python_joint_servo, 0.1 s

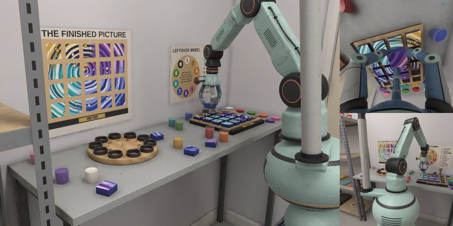R joints 30 26 98 6 50 24, 428 -254 968, 0 1 -100, 54 -84 -1, 49, tips 0 -32 146, 28 16 146, -28 16 147. Torso joints 279. Base. Camera -167 1119 1297, 50 -83 -25, -85 -52 2
arm.servo_j([0.532, 0.461, 1.713, 0.100, 0.864, 0.412])
arm.gripper.move(0.049)
arm.move_thumb(0.000, -0.032, 0.146)
arm.move_index(0.028, 0.016, 0.146)
arm.move_middle(-0.028, 0.016, 0.147)
torso.move(0.279)
base.move(0.000, 0.000, 0.000)

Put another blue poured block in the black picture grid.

arm.servo_j([0.621, 0.554, 1.561, 0.100, 0.924, 0.332])
arm.gripper.move(0.034)
arm.move_thumb(0.000, -0.026, 0.145)
arm.move_index(0.022, 0.012, 0.144)
arm.move_middle(-0.021, 0.012, 0.145)
